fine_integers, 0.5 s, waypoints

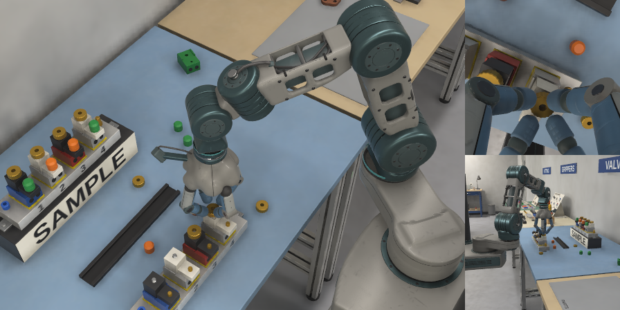R 438 165 114, 0 0 -100, -34 -94 0, 21, tips 0 -22 156, 19 0 155, 0 19 155, -19 0 155. Base. Camera -19 742 1149, 37 -52 -77, -82 -57 0
43774,16472,11433,30928,-5362,21,2126,0,-2171,15586,1922,0,15471,0,1855,15501,-1873,0,15484,0,0,0

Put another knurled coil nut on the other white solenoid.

43406,15494,13153,30936,-5357,19,2178,0,-1998,15481,1580,0,15242,0,1494,15272,-1511,0,15257,4,3,-1
